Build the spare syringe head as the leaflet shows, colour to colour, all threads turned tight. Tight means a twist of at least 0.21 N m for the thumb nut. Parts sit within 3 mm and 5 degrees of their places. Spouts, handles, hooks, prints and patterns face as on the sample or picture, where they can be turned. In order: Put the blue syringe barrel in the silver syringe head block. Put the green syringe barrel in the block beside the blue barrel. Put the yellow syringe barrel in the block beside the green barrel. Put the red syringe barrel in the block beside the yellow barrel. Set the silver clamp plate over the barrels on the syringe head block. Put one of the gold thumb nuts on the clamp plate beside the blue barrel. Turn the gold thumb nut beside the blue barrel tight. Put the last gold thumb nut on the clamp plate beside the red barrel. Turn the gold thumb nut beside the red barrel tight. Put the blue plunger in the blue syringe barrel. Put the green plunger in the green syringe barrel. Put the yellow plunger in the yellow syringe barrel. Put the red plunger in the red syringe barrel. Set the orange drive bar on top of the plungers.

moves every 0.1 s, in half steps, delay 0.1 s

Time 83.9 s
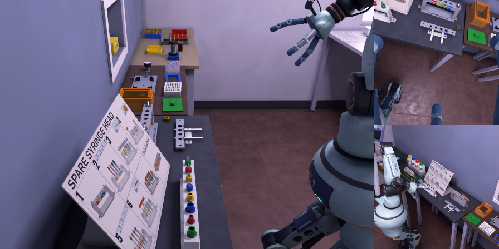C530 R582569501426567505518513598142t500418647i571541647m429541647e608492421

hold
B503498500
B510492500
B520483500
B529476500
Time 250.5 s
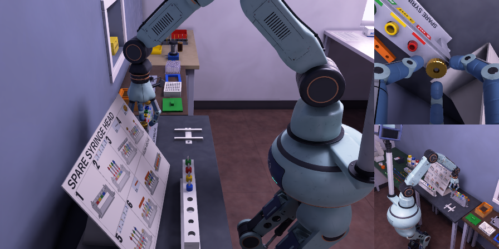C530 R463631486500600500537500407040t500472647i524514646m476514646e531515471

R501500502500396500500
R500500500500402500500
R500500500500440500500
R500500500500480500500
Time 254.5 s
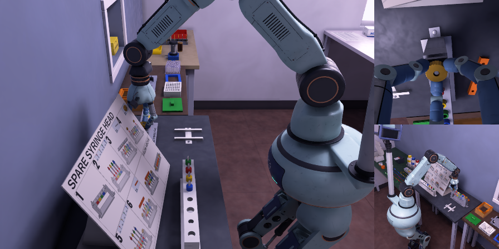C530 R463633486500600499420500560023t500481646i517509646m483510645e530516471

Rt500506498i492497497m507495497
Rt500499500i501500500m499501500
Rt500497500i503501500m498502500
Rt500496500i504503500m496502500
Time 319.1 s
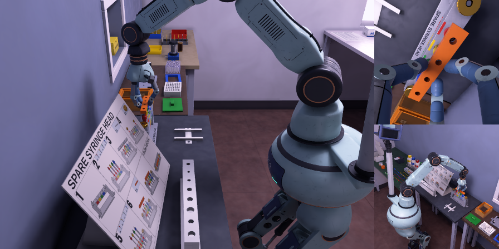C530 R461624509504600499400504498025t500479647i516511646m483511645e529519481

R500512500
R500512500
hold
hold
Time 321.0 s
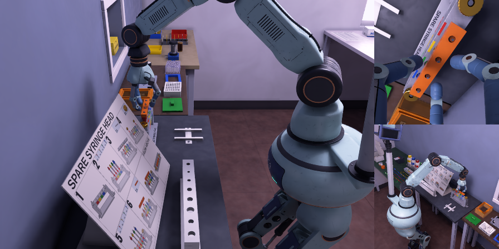C530 R461624509504600499400504498043t500471647i525515646m475515646e529519481

R507454497502500506500
R519450492504500515500
R538444487507500522500
R553440483510500528500
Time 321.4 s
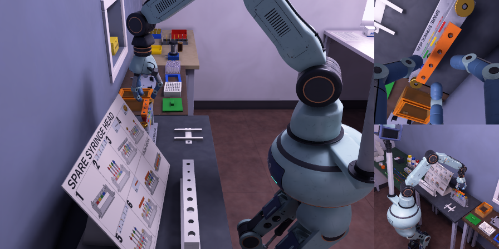C530 R463614508496600501400496498043t500471647i525515646m474515646e535512479

R555446482511500530500
R546460484511500530500
R531474488509500524500
R519484495505500516500
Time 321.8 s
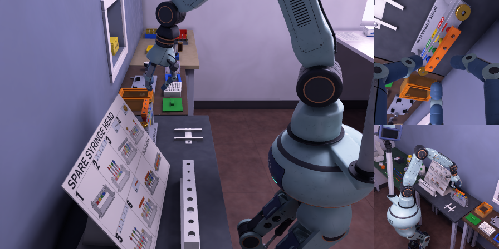C530 R474604504474596509404474497043t500471647i525515646m474515646e556498470

R509494498502500509500
hold
hold
hold
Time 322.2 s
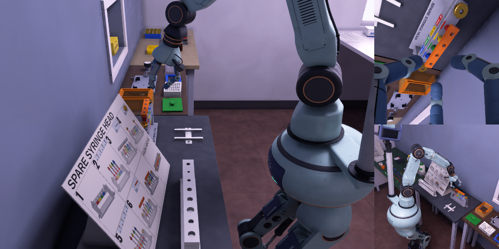C530 R475602504468594511405468496043t500471647i525515646m474515646e562495468

hold
hold
hold
hold
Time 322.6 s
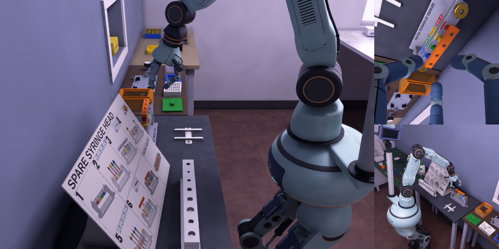C530 R475602504468594511405468496043t500471647i525515646m474515646e562495468

hold
hold
hold
hold
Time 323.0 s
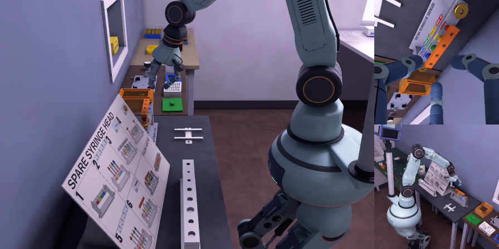C530 R475602504468594511405469496043t500471647i525515646m474515646e562495468

done
